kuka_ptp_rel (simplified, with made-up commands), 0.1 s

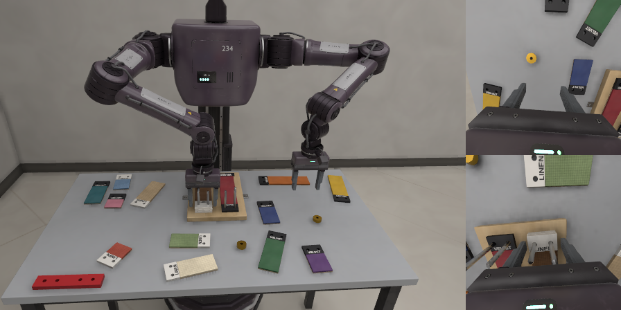R joints 86 17 -122 112 -61 -16 2, 323 -52 887, 1 -1 -100, -1 -100 1, 70. L joints 99 73 -124 126 -67 -13 -41, 335 293 951, 1 0 -100, -2 -100 0, 70. Torso joints 841. Base. Camera 1238 -55 1553, -88 10 -47, 9 100 3

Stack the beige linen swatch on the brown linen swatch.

R: PTP_REL {A1 0.24, A2 0.07, A3 0.22, A4 0.31, A5 -0.28, A6 0.15, A7 0.25}
